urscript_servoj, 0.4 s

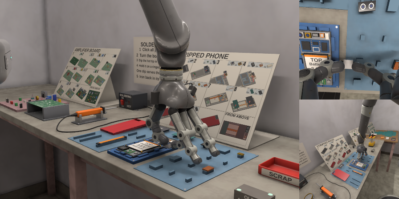R joints -20 46 -15 114 21 27 44, 537 59 30, 0 0 -100, 38 -92 0, 15, tips 0 -22 158, 30 119 162, 0 16 160, -30 113 167. Torso joints 830. Base. Camera 204 -671 308, 35 92 -19, 94 -35 0
servoj([-0.3506, 0.8080, -0.2633, 1.9831, 0.3637, 0.4786, 0.7740])
rq_move(231)
set_thumb([0.000, -0.022, 0.158])
set_index([0.030, 0.119, 0.162])
set_middle([0.000, 0.016, 0.160])
set_ring([-0.030, 0.113, 0.167])
set_torso([0.830])
set_base([0.000, 0.000, 0.0000])

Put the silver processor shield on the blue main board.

servoj([-0.5499, 0.8309, -0.2923, 1.9363, 0.3742, 0.5217, 0.9302])
rq_move(235)
set_thumb([0.000, -0.021, 0.157])
set_index([0.030, 0.120, 0.161])
set_middle([0.000, 0.015, 0.160])
set_ring([-0.030, 0.119, 0.162])
set_base([0.000, 0.000, -0.0001])
